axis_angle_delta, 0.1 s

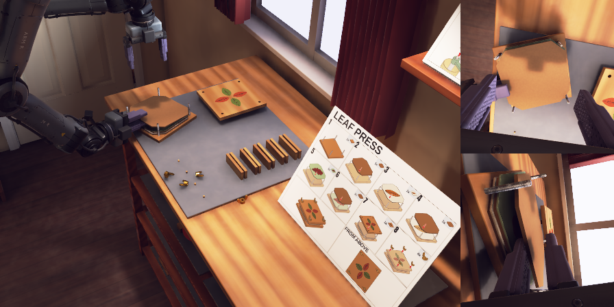R 222 -26 60, 89 42 -17, 15 7 99, 22. L 281 55 204, 0 0 -100, 100 6 0, 94. Base. Camera -77 -1310 1024, 32 69 -65, 91 -42 1

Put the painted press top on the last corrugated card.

right position: 0.0 0.0 0.0; rotation: -0.48 0.87 0.11 0.2
base: 0.0 0.0 0.0
